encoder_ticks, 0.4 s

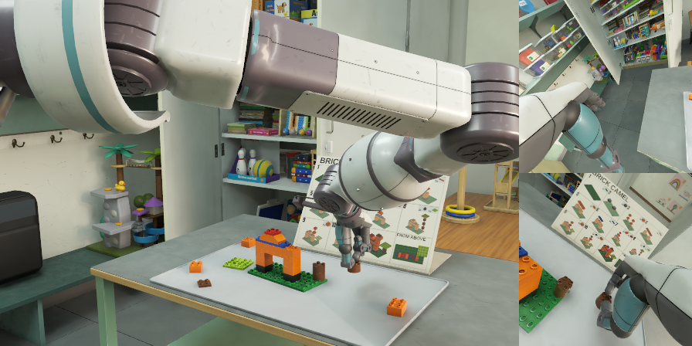R joints 78 67 -90 103 25 -55 83, 696 -441 69, 7 -6 -100, 93 -34 9, 6, tips 24 38 133, 26 76 136, 9 54 80. L joints 94 51 -59 118 54 -106 73, 683 236 465, 0 0 -100, -93 -37 0, 119, tips 22 14 152, 30 -130 154, 6 -130 154. Torso joints 520. Camera -559 -514 522, 96 23 -18, 24 -97 -1
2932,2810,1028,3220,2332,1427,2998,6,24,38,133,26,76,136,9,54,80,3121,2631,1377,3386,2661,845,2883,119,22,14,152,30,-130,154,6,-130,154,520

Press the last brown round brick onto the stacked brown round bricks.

2946,2694,1044,3231,2314,1202,3108,0,25,45,130,27,69,132,9,56,78,3121,2631,1377,3387,2661,845,2883,119,22,14,152,30,-130,154,6,-130,154,520
